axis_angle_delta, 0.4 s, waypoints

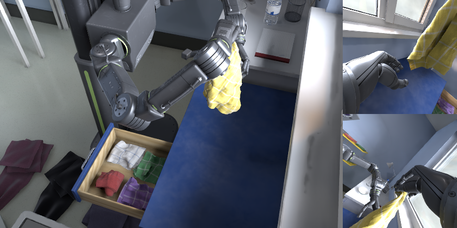R 477 -189 603, 2 66 -75, 2 75 66, 0, tips 12 39 105, 18 43 106, 4 42 107, -10 39 102, -23 40 92. L 502 -78 360, -29 -78 -55, -94 34 0, 29, tips 13 -18 105, 18 -60 105, 3 -60 105, -11 -60 102, -23 -62 92. Base. Camera 606 -992 1217, -23 60 -77, 95 32 -3

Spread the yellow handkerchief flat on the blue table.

right position: -0.6 0.9 0.9; rotation: 0.14 -0.36 0.92 7.0; thumb: 0.3 2.2 -1.0; index: -0.2 -1.5 -0.7; middle: 0.0 -1.0 -0.5; ring: 0.0 0.1 0.0; little: 0.0 0.1 0.0
left position: 0.0 0.0 0.0; gripper: 3.0; thumb: 0.0 -0.1 0.0; middle: 0.0 -0.1 0.0; little: 0.0 0.0 0.0
base: 0.0 0.0 0.0
